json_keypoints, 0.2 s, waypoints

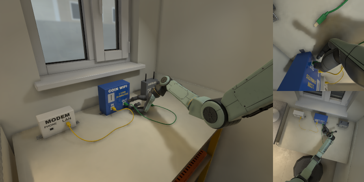R 768 47 43, 66 74 -14, -22 1 -98, 8, tips 20 38 149, 21 76 151, 8 53 88, -13 48 80. Base. Camera 102 434 472, 77 -49 -40, -53 -85 3
{"arm": {"points": [689.7, -41.6, 59.3, 771.5, 47.2, 56.0, 765.4, 47.5, 29.1], "thumb": [19.7, 37.7, 149.0], "index": [20.7, 75.5, 150.8], "middle": [8.0, 53.3, 88.0], "ring": [-13.5, 48.2, 79.7]}, "base": [0.0, 0.0, 0.000]}

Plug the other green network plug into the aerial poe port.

{"arm": {"points": [680.7, -46.9, 67.9, 765.7, 39.2, 66.4, 758.8, 39.8, 36.0], "thumb": [19.7, 34.5, 149.0], "index": [20.7, 77.2, 150.3], "middle": [8.0, 52.3, 89.6], "ring": [-13.5, 47.9, 79.2]}, "base": [0.1, 0.0, 0.000]}
